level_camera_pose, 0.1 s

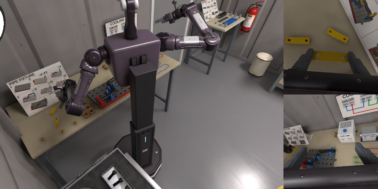R 145 559 1385, -81 50 30, 50 33 80, 110. L -642 1033 951, -55 82 -17, -30 0 95, 79. Base. Camera 1126, 0 70 71, 100 0 0
R536640596419550530550533580110 L339758488445582483470500595079 B500500500

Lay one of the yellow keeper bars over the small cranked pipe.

L348756497444582490482500598070
